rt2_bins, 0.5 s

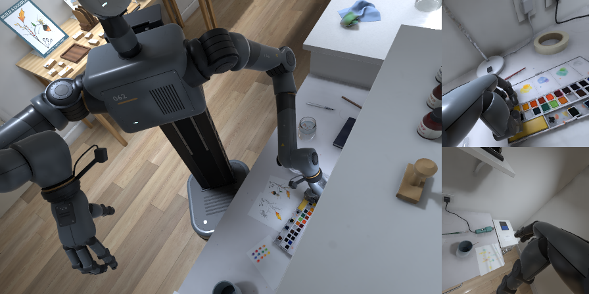R 494 -107 1258, 0 0 -100, 100 0 0, 96, tips 17 -13 122, 29 106 123, 6 107 125, -18 107 121. L 370 421 759, 5 -26 -97, -68 -72 16, 3, tips 17 -31 108, 25 -56 109, 6 -44 70, -13 -41 62. Base. Camera 710 230 1796, -56 -9 -82, 17 96 -22

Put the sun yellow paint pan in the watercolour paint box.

0 128 128 128 128 128 128 0 128 128 128 128 128 128 128 128 128 128 128 128 128 128 125 129 127 128 254 128 128 128 128 128 128 128 128 128 128 128 128 128 128 128
